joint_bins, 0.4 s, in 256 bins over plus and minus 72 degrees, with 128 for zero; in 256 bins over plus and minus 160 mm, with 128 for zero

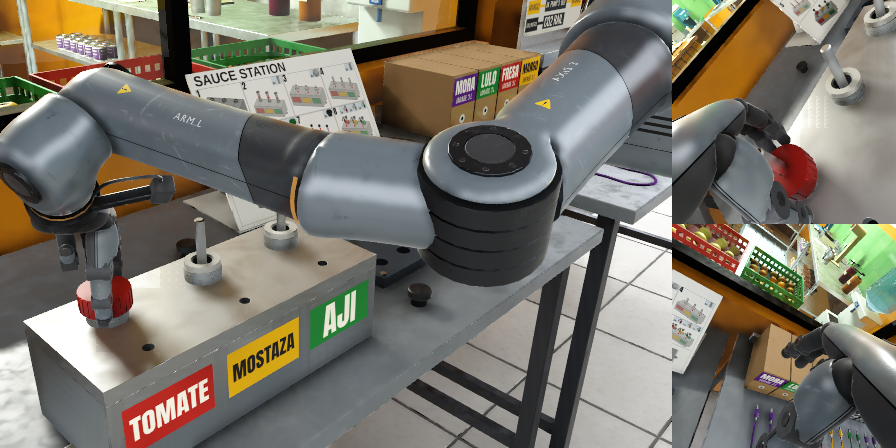R joints 12 79 31 132 74 -113 57, 431 -396 467, -1 0 -100, 90 -43 -1, 96, tips 17 -13 122, 29 106 123, 6 107 125, -18 107 121. L joints -2 73 8 88 99 -68 -47, 496 532 157, -1 -1 -100, -78 63 0, 67, tips 17 -5 124, 27 -88 125, 6 -88 124, -13 -42 63. Torso joints 691. Base. Camera -66 907 543, 51 -74 -43, -82 -58 3

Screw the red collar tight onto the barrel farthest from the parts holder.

128 128 128 128 128 128 128 255 128 128 128 128 128 128 128 128 128 128 128 128 100 135 130 159 71 160 235 176 128 128 128 128 128 128 128 128 128 128 128 129 128 128 128 128
